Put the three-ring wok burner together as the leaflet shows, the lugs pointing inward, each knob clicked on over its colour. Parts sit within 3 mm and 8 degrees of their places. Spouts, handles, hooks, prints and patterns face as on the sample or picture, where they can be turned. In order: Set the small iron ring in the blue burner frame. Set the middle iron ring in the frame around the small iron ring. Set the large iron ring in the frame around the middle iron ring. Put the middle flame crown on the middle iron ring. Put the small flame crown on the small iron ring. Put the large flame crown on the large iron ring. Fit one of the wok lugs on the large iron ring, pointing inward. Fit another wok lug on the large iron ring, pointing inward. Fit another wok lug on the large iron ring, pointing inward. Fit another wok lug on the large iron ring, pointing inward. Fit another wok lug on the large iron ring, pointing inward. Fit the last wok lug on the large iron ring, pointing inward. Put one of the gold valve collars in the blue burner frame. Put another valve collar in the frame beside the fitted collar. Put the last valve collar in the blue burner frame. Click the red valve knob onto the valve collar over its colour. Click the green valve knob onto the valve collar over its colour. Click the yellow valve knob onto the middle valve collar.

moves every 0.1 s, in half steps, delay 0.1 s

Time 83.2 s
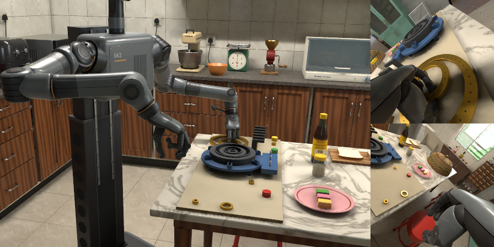C516 R489601516498600500600502506030t517523623i526570625m506570624r487540566e379555533 L562663721500600500488500599005t518469608i525439609m506456575r487460567e478592743

L499508502i500505500
Li500505500
hold
Li500505500
L498508508t501496499i500504498m500500499
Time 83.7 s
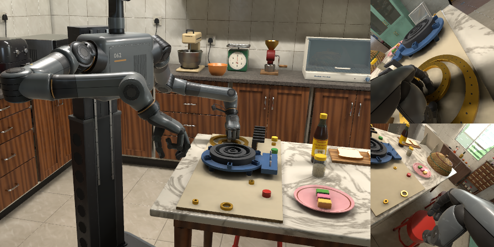C516 R489601516498600500600502506030t517523623i526570625m506570624r487540566e379555533 L562663720500600500488500599006t517472607i525442609m506456575r487460567e478593743

Lt501487496i499511494m500500497r500500497
Lt503480491i499517489
Lt503479490i499518488m500500497r500500497
L499502504t503479490i498519487m500500497r500500497
L499496504m500500497r500500497
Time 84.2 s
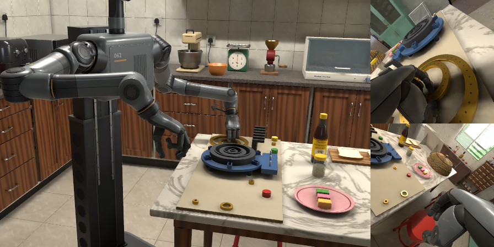C516 R489601516498600500600502506030t517523623i526570625m506570624r487540566e379555533 L562663721500600500488500599003t517469607i525442608m506456572r487459564e478593743

L499490504m500500497r500500497
L499484502m500500497r500500497
L500478500
R498500499 L501472498i499520485m500500497r500499497
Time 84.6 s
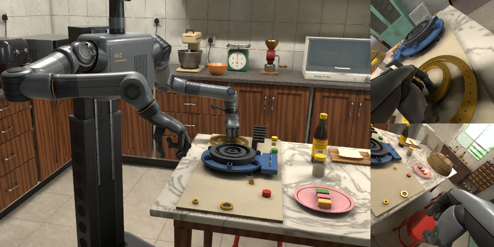C516 R489601517498600500600502506030t517523623i526570625m506570624r487540566e379555533 L562661721500600500488499599003t517468607i525442609m506456568r487459560e477592744

R498500499 L501472498
L502478501i498521485m500500497
L500484500m500499498r500499499
hold
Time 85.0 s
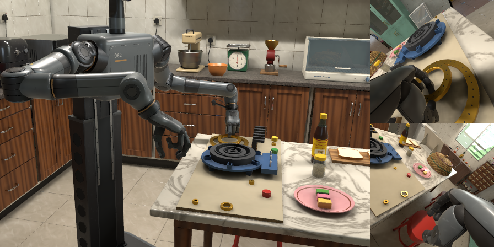C516 R489601517498600500600502506030t517523623i526570625m506570624r487540566e379555533 L562656721500600501488499599002t516468607i525442610m506456565r487458557e477590745

hold
hold
L500486500
L499472496e497486510
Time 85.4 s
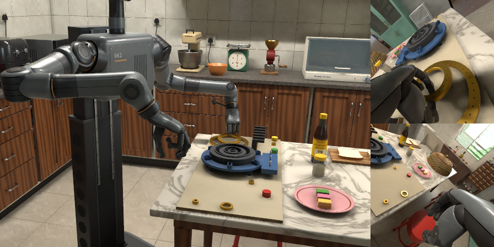C516 R489601516498600500600502506030t517523623i526570625m506570624r487540566e379555533 L562655721500600501488499599003t516468607i525442610m506455564r486458557e477590745

L498458485
L497450470
L497448450
L495452433
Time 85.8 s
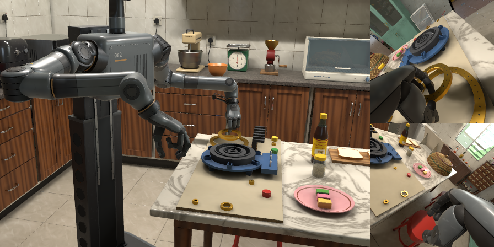C516 R489601517498600500600502506030t517523623i526570625m506570624r487540566e379555533 L562647718500600501488499599003t516468607i525442610m506455564r486458557e475587747

R502500501 L494462422
L491472415498500501500
L492480411t505481490i498521483
L492486411
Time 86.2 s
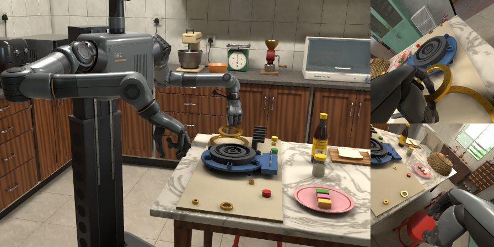C516 R489601517498600500600502506030t517523623i526570625m506570624r487540566e379555533 L560639702499600501488499599003t516468607i525442610m506455564r486458557e476588747

L492488411
L493490409498500501500
L493492409
L492492411
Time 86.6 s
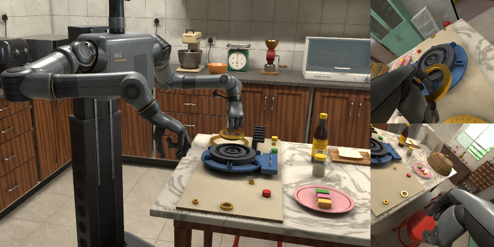C516 R489601517498600500600502506030t517523623i526570625m506570624r487540566e379555533 L559637682498600501488499599003t516468607i525442610m506455564r486458557e480590745

L492492411
R498500499 L492494413
L495500424498500501500
L495504439
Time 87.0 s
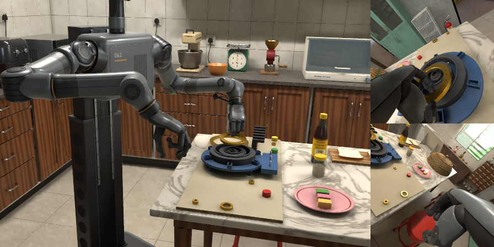C516 R489601517498600500600502506030t517523623i526570625m506570624r487540566e379555533 L557636663498600501489499599003t517468607i525442610m506455564r486458557e487594740

L496512462
L497516481
hold
L500502500
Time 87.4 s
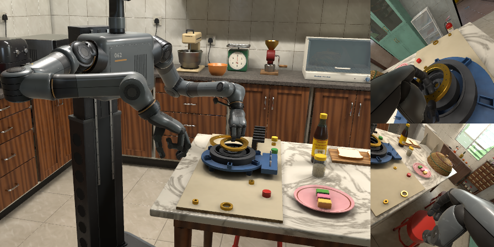C516 R489601516498600500600502506030t517523623i526570625m506570624r487540566e379555533 L557638654497600500488499599003t517468607i525442610m506455564r486458557e491596736

hold
hold
L498508499
L496516499499500498500
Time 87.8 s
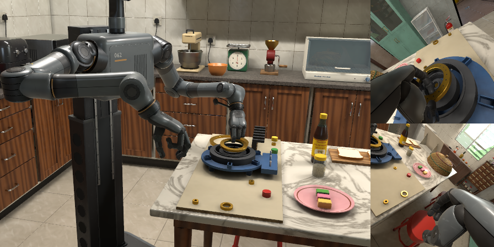C516 R489601516498600500600502506030t517523623i526570625m506570624r487540566e379555533 L557639654497600500488500599003t517468607i525442610m506455564r486458557e491596736

L496516501
L498514499
L500514500
L500514500
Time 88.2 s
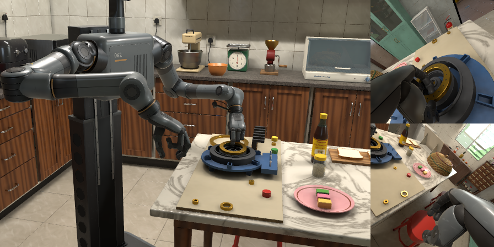C516 R489601517498600500600502506030t517523623i526570625m506570624r487540566e379555533 L556643654498600500488500599003t517468607i525442610m506455564r486458557e490597736

hold
hold
hold
L500502500502500501500t504485493i499517488
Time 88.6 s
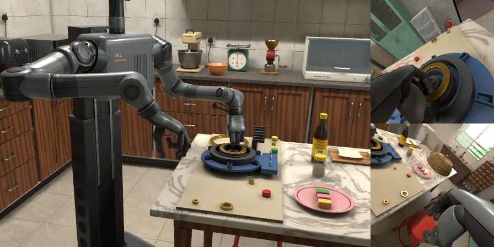C516 R489601516498600500600502506030t517523623i526570625m506570624r487540566e379555533 L556644654498600499488500599003t517468607i525442610m506455564r486458557e489597736

Lt501495498i499506497
Lt500501500i500499500
Lt500501500
Lt500502500i500497500
Lt500502499i500497500
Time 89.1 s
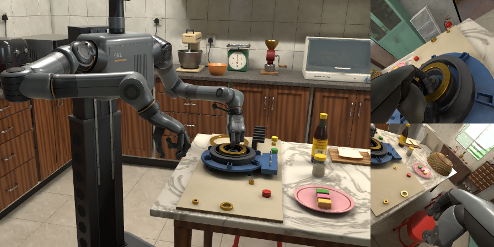C516 R489601516498600500600502506030t517523623i526570625m506570624r487540566e379555533 L556644653498600500488500599005t516470608i525442609m506455564r486458557e490597735

Lt500505500i501492500m500500502r500501501
L500500500i501492500m500501505r500501505
Lt501501500i501492500m500502507r500502506
Li500497500m500501507r500502506
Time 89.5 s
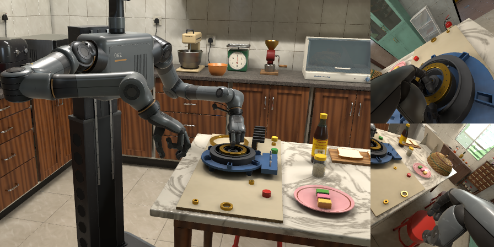C516 R489601517498600500600502506030t517523623i526570625m506570624r487540566e379555533 L556645654498600500488499599013t516474608i526435609m506455566r487459558e490597735

Lt501498500i500501500m500500506r500501505
hold
Li500502500r500499502
Lm500500501
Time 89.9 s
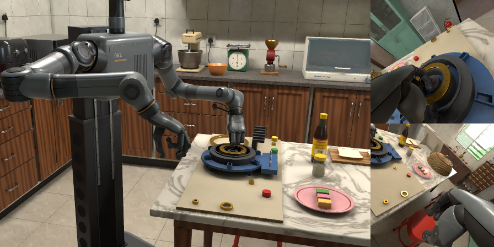C516 R489601516498600500600502506030t517523623i526570625m506570624r487540566e379555533 L556645654498600500488499599012t517473608i526434609m506456574r487460566e490597735

Lr500500501
L500498500
L500484500
L500470500
L500466500
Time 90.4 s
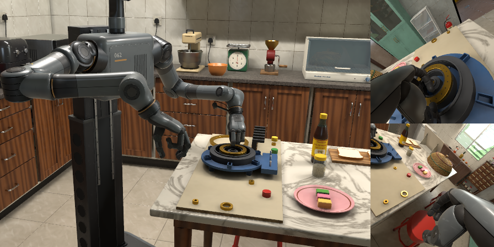C516 R489601516498600500600502506030t517523623i526570625m506570624r487540566e379555533 L556642654498600500489499599011t517473608i526434609m506456575r487460567e490597736

L500470500
L500480500
hold
hold
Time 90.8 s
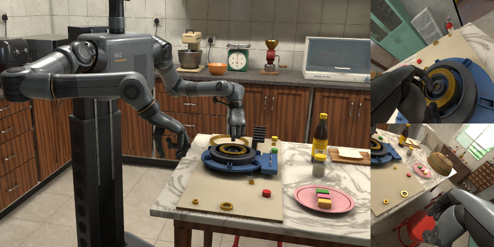C516 R489601516498600500600502506030t517523623i526570625m506570624r487540566e379555533 L556637654498600500489499599011t517473608i526434609m506456575r487460567e491596737

hold
Lt500501501i500499502m500500501
Lt499507508i501491510m500499511
Lt499520515i502476516m500486533
Lt500531513i503467512m500456546
Lt501529507i502473504m500442537
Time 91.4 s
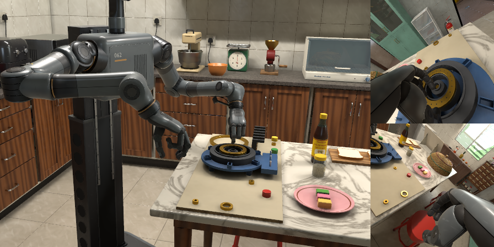C516 R489601516498600500600502506030t517523623i526570625m506570624r487540566e379555533 L556637654498600500489499599034t516485619i527417623m506451598r487460567e491596737

Lt501521501m500456517
Li501493499m500476502
Lt500505499m500489499
hold
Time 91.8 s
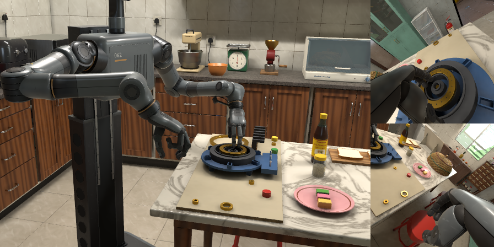C516 R489601516498600500600502506030t517523623i526570625m506570624r487540566e379555533 L556637654498600500489499599096t517511622i529395624m506398625r487460567e491596737

L499496496t500490501i499509501m500506499
L497486487i499515502m500512500
L494480467500498500500t500489501i499514501m500512500
L489488439500494500500t500490500i499512500m500512500
